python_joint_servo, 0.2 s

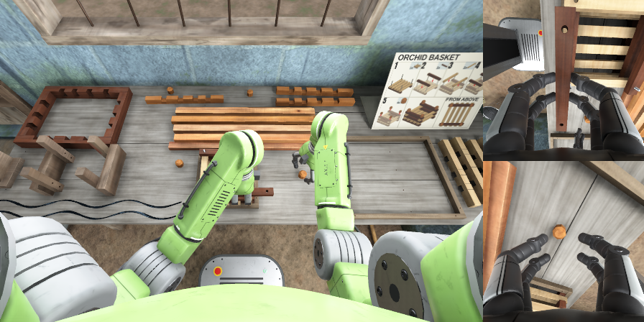R joints 5 -27 67 59 136 125 -76, 446 -231 873, -1 0 -100, -89 -47 1, 46, tips 18 -31 147, 18 31 147, -18 31 147, -18 -31 147. L joints -38 -30 62 85 110 159 -31, 339 1 948, 1 0 -100, 100 2 1, 15, tips 19 14 146, 18 -17 146, -18 -17 146, -18 14 146. Torso joints 777. Base. Head 0 62. Camera 97 0 1604, 47 0 -88, 0 -100 0
right.servo_j([0.087, -0.466, 1.175, 1.033, 2.375, 2.177, -1.335])
right.gripper.move(0.046)
right.move_thumb(0.018, -0.031, 0.147)
right.move_index(0.018, 0.031, 0.147)
right.move_middle(-0.018, 0.031, 0.147)
right.move_ring(-0.018, -0.031, 0.147)
left.servo_j([-0.656, -0.532, 1.090, 1.482, 1.928, 2.766, -0.538])
left.gripper.move(0.015)
left.move_thumb(0.019, 0.014, 0.146)
left.move_index(0.018, -0.017, 0.146)
left.move_middle(-0.018, -0.017, 0.146)
left.move_ring(-0.018, 0.014, 0.146)
torso.move(0.777)
base.move(0.000, 0.000, 0.000)
head.move(-0.001, 1.081)

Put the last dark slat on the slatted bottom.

right.servo_j([0.061, -0.451, 1.153, 1.032, 2.392, 2.151, -1.319])
right.gripper.move(0.045)
right.move_thumb(0.018, -0.030, 0.146)
left.servo_j([-0.561, -0.610, 1.052, 1.562, 1.969, 2.708, -0.595])
left.gripper.move(0.001)
left.move_thumb(0.019, -0.011, 0.133)
left.move_index(0.018, 0.020, 0.124)
left.move_middle(-0.018, 0.018, 0.126)
left.move_ring(-0.018, -0.021, 0.125)
head.move(-0.001, 1.080)
